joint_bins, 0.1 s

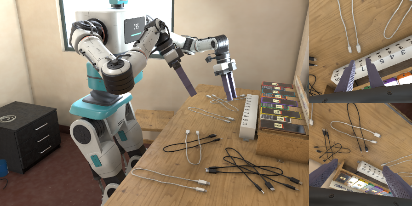R joints 70 39 -64 137 57 -101 61, 422 -104 224, 51 14 -85, -39 92 -9, 128. L joints 60 35 -59 97 56 -87 31, 561 159 116, 32 -10 -94, 33 94 1, 30. Torso joints 355. Base. Camera 663 -1071 557, -35 86 -37, 93 37 0

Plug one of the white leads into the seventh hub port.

128 128 128 128 128 128 128 255 123 127 125 125 124 135 127 60 128 128 128 128
